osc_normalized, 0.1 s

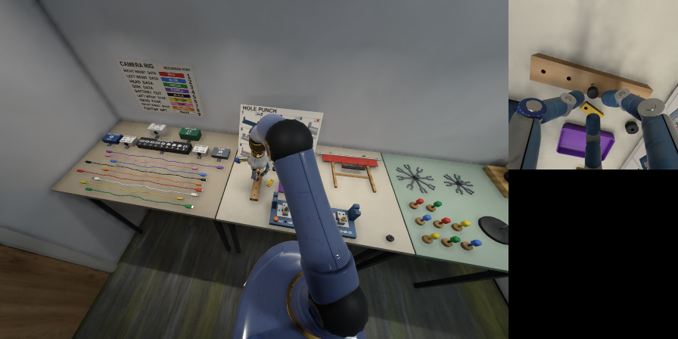R 530 241 86, 0 0 -100, 97 -23 0, 24, tips 0 -20 147, 17 10 146, -17 10 146. Base. Camera 14 165 790, 61 11 -79, 18 -98 0

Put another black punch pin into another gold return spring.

[0.001, -0.001, -0.044, 0.000, 0.000, 0.000, 0.66, 0.000, 0.000, 0.000, 0.000, 0.000, 0.000, 0.000, 0.000, 0.000, 0.000, 0.000, 0.000]
